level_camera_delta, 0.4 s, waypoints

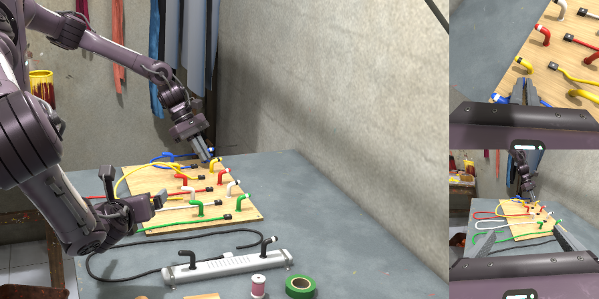R -168 546 1034, 12 24 96, 96 -28 -5, 110. L -40 659 1538, 51 80 -32, -71 17 -69, 5. Base. Camera 1466, 1 38 92, 100 -3 0

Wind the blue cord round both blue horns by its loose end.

R499500499500500500500 L403495467511519498495 B500499500
